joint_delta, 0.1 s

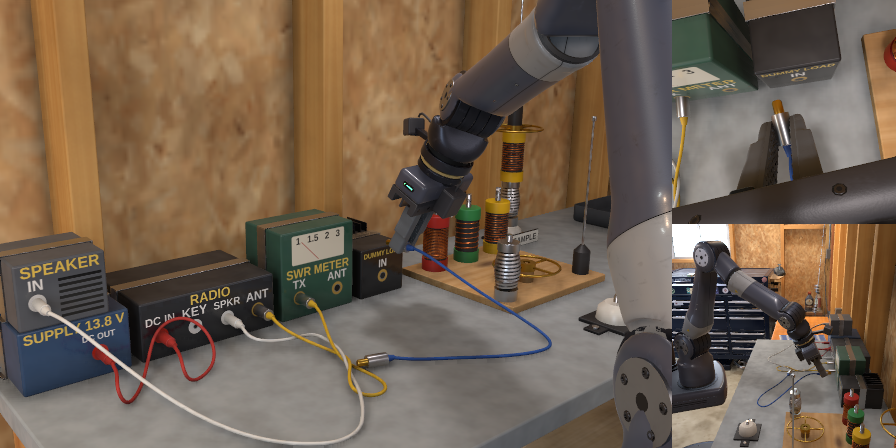R joints 45 28 86 21 43 -44, 474 -332 960, 46 -10 -88, -22 -98 0, 14. Torso joints 433. Camera 42 581 1256, 49 -83 -26, -86 -51 0

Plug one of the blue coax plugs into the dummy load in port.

R498511476460493591486
